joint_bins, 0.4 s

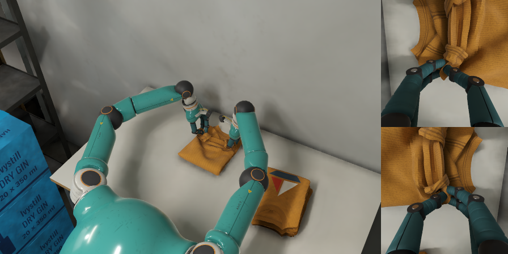R joints 119 22 -61 41 85 -84 36, 674 59 46, 10 26 -96, 98 12 13, 0, tips 0 -3 144, 12 9 148, -12 11 144. L joints 107 61 -61 75 -88 82 -136, 662 200 46, 17 -21 -96, -98 -12 -14, 0, tips 0 5 144, 12 -7 147, -12 -12 145. Torso joints 335. Camera -362 -589 1327, 55 46 -70, 60 -80 -5

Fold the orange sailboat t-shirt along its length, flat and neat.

130 125 128 121 128 128 122 81 128 100 136 128 152 133 128 146 133 129 127 128 125 128 129 126 79 128 154 135 128 105 132 128 112 132 128
